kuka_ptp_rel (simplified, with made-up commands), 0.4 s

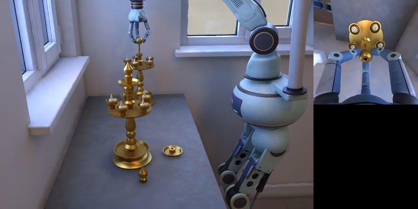R joints 22 30 73 1 72 -1, 531 -213 337, -1 -1 -100, 94 -35 -1, 30, tips 0 -23 146, 19 11 146, -21 11 146. Torso joints 308. Base. Camera 525 1345 648, -5 -92 -39, -100 5 -1

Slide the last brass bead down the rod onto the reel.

PTP_REL {A1 -0.06, A2 1.11, A3 2.55, A4 0.03, A5 -3.65, A6 -0.02}
GRIP(15.1)
